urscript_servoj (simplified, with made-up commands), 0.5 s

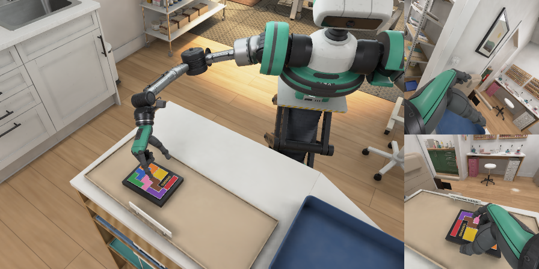R joints -8 71 27 83 99 -55 14, 507 -535 71, 23 56 -80, 92 -40 -1, 51, tips 14 1 125, 15 93 126, 6 43 74, -10 40 66, -21 39 59. L joints 74 41 -25 130 32 -89 115, 518 129 429, 69 -67 -27, -72 -68 -14, 96, tips 15 12 123, 21 -106 124, 4 -106 125, -13 -107 122, -28 -104 102. Torso joints 234. Base. Camera 1082 -292 836, -69 -12 -71, -17 99 0
right: servoj([-0.1463, 1.2462, 0.4697, 1.4517, 1.7352, -0.9609, 0.2488])
right: rq_move(118)
right: set_thumb([0.014, 0.001, 0.125])
right: set_index([0.015, 0.093, 0.126])
right: set_middle([0.006, 0.043, 0.074])
right: set_ring([-0.010, 0.040, 0.066])
right: set_little([-0.021, 0.039, 0.059])
left: servoj([1.2921, 0.7203, -0.4437, 2.2732, 0.5621, -1.5540, 2.0122])
left: rq_move(0)
left: set_thumb([0.015, 0.012, 0.123])
left: set_index([0.021, -0.106, 0.124])
left: set_middle([0.004, -0.106, 0.125])
left: set_ring([-0.013, -0.107, 0.122])
left: set_little([-0.028, -0.104, 0.102])
set_torso([0.234])
set_base([0.000, 0.000, 0.0000])

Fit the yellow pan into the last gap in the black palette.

right: servoj([-0.3774, 1.0605, 0.9381, 1.8179, 1.3771, -1.1514, 0.6930])
right: rq_move(114)
